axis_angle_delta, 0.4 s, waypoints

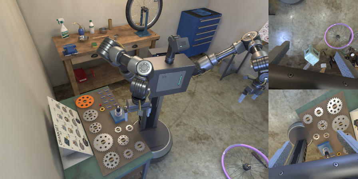R 430 -358 1243, 0 0 -100, 0 -100 0, 110. L 420 442 1166, 0 0 -100, 0 100 0, 110. Base. Camera 906 -542 1905, -70 23 -68, 28 96 4

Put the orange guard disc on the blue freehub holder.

right position: 0.2 -0.1 -0.1; rotation: 0.74 0.68 0.03 0.1
left position: 0.3 -0.2 0.0; rotation: 0.58 0.81 -0.09 0.1
base: 0.0 0.0 -6.1
